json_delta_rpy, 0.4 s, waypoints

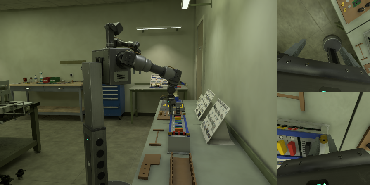R 546 -156 138, 0 0 -100, 36 93 0, 24. L 520 362 478, 0 0 -100, 0 -100 0, 110. Base. Camera -685 -1577 605, 53 84 -15, 84 -53 -2

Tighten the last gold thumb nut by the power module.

{"right": {"position": {"x": 0.2, "y": 0.3, "z": -0.1}, "grip": 0.31}, "left": {"position": {"x": 0.2, "y": 0.3, "z": -0.2}}, "base": {"forward": 0.0, "left": -0.1, "turn_left": 0.0}}
